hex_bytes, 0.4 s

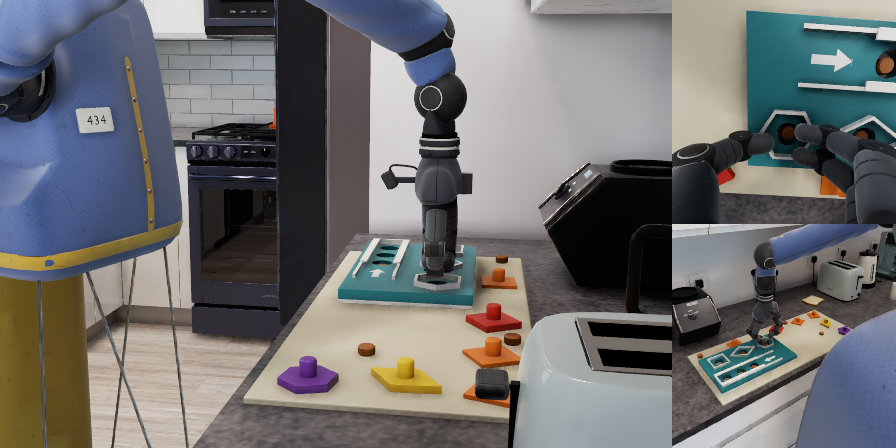R 155 320 1248, 1 100 0, 17 0 98, 22, tips 0 -23 159, 15 21 160, -15 21 160. Camera 370, 0 19 98, 100 0 0

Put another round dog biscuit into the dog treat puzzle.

8F54666C7800800800DB0800800800800800800800800800
